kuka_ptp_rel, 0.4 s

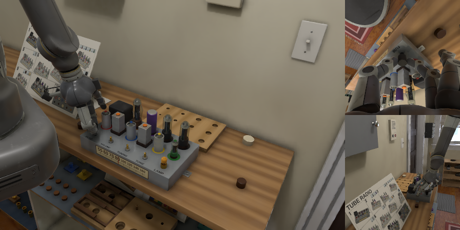R joints -72 41 -24 133 16 5 -25, 370 263 90, 25 -7 -97, 48 88 6, 20, tips 0 -23 175, 30 98 174, 0 21 178, -30 99 174. Torso joints 885. Base. Camera 53 -463 610, 57 63 -52, 77 -63 7

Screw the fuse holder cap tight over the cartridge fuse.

PTP_REL {A1 -0.17, A2 0.07, A3 -0.19, A4 0.09, A5 0.03, A6 -0.25, A7 0.15}
GRIP(18.4)
SET_thumb({thumb_x 0.0, thumb_y -6.3, thumb_z 2.3})
SET_index({index_x 0.0, index_y 3.4, index_z -2.2})
SET_middle({middle_x 0.0, middle_y 11.4, middle_z 3.7})
SET_ring({ring_x 0.0, ring_y 1.0, ring_z -0.3})
